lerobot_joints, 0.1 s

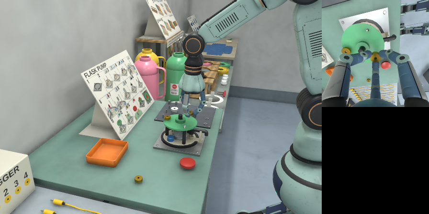R joints -1 2 116 -1 51 -137, 377 6 138, 1 -1 -100, -76 66 -1, 20, tips 0 -18 146, 16 9 147, -15 9 146. Torso joints 189. Base. Camera 222 915 568, 26 -87 -41, -96 -29 1
{"j1.pos": -1.1, "j2.pos": 1.6, "j3.pos": 115.7, "j4.pos": -0.8, "j5.pos": 51.4, "j6.pos": -137.4, "grip.pos": 14, "thumb_x.pos": 0.0, "thumb_y.pos": -18.1, "thumb_z.pos": 145.8, "index_x.pos": 15.9, "index_y.pos": 9.0, "index_z.pos": 146.6, "middle_x.pos": -14.9, "middle_y.pos": 9.4, "middle_z.pos": 146.4, "t1.pos": 189.3, "forward.pos": 0.0, "left.pos": 0.0, "turn_left.pos": 0.0}

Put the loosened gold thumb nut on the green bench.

{"j1.pos": -8.2, "j2.pos": 2.4, "j3.pos": 117.6, "j4.pos": -2.2, "j5.pos": 49.0, "j6.pos": -114.1, "grip.pos": 4, "thumb_x.pos": 0.0, "thumb_y.pos": -8.9, "thumb_z.pos": 141.8, "index_x.pos": 0.4, "index_y.pos": 1.2, "index_z.pos": 138.6, "middle_x.pos": -1.0, "middle_y.pos": 3.1, "middle_z.pos": 139.2, "t1.pos": 189.3, "forward.pos": -0.1, "left.pos": -0.2, "turn_left.pos": 0.0}
